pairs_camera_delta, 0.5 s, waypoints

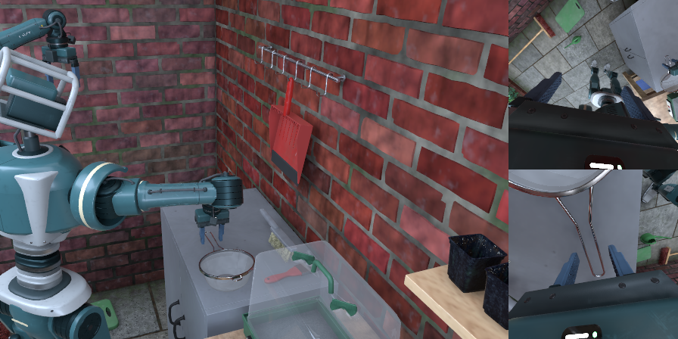R -151 244 1611, -6 88 48, -93 12 -34, 55. L -662 -302 1579, -3 91 41, 91 19 -36, 110. Camera 1844, 3 -91 -41

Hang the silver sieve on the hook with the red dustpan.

R: position x=-1 y=+6 z=+3 rotation rx=+0.1 ry=+0.0 rz=+0.0 grip=-40 | L: position x=+0 y=+0 z=+0
